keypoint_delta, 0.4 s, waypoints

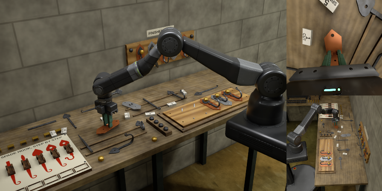R -211 743 1249, -1 100 0, 77 1 -64, 20. Base. Camera 1572, -2 43 90, 100 5 0

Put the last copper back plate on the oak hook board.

R541427508519500489483499510
